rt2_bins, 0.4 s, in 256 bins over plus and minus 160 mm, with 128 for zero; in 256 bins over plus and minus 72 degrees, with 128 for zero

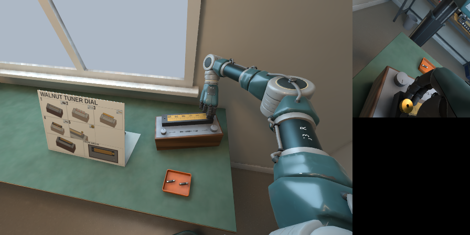R 550 -299 955, 0 1 -100, -92 40 0, 20, tips 15 29 125, 24 65 126, 6 62 125, -10 40 66, -22 39 60. Base. Camera 132 -23 1432, 66 -17 -73, -26 -97 0

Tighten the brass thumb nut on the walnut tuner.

0 128 127 128 128 128 118 250 131 145 121 127 118 125 127 123 124 128 128 126 129 128 125 128 128 128
